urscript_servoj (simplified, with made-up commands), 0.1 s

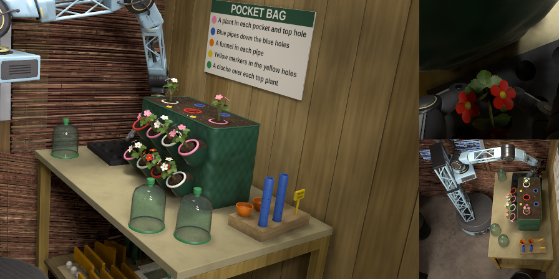R joints 30 71 29 84 -56 57 -105, 717 -209 68, -25 -22 -94, -66 75 0, 15, tips 0 -22 157, 30 122 160, 0 17 159, -30 121 159. Torso joints 610. Camera -953 -1412 682, 84 47 -27, 52 -85 11
servoj([0.5291, 1.2450, 0.5055, 1.4582, -0.9811, 0.9945, -1.8283])
rq_move(230)
set_thumb([0.000, -0.022, 0.157])
set_index([0.030, 0.122, 0.160])
set_middle([0.000, 0.017, 0.159])
set_ring([-0.030, 0.121, 0.159])
set_torso([0.610])

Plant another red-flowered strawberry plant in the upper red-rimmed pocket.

rq_move(242)
set_thumb([0.000, -0.018, 0.158])
set_index([0.030, 0.124, 0.156])
set_middle([0.000, 0.013, 0.160])
set_ring([-0.030, 0.125, 0.157])
